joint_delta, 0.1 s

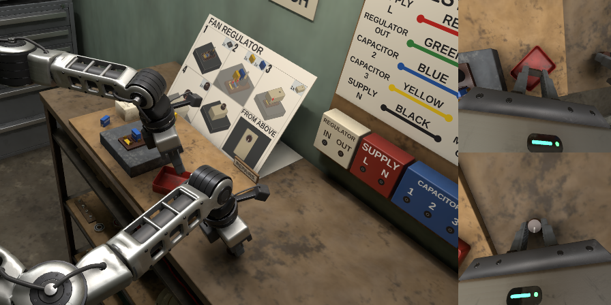R joints 68 46 -59 71 -116 77 17, 612 -346 28, 38 1 -93, 4 -100 0, 27. L joints 91 -23 -82 29 -109 79 39, 581 -139 94, 33 -7 -94, -23 -97 0, 25. Torso joints 355. Camera 236 -784 707, 47 63 -61, 85 -51 13

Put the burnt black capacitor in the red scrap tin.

R500500500500500500500490 L496500498500499497501475
